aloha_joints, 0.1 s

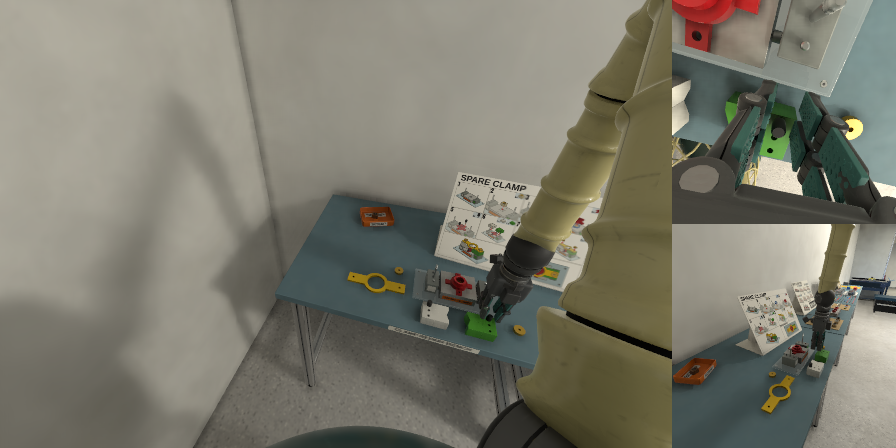R joints 151 30 -45 133 14 -7 -26, 352 -589 56, 1 -1 -100, -65 -76 0, 24. Torso joints 688. Base. Camera 129 -35 698, 71 -30 -63, -39 -92 0
[2.644, 0.519, -0.786, 2.314, 0.251, -0.120, -0.451, 0.22, 0.688, 0.000, 0.000, 0.000]

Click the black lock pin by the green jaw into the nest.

[2.640, 0.524, -0.783, 2.312, 0.251, -0.115, -0.450, 0.22, 0.688, 0.000, 0.000, 0.000]
